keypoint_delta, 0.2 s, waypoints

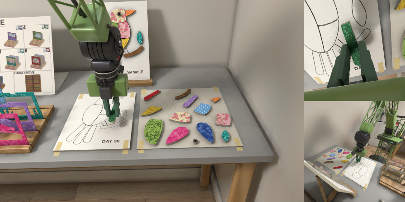R -141 471 623, 0 100 1, 100 0 -5, 18. Camera 503, -2 56 83, 100 4 0

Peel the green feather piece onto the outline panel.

R457503475505500502492500496
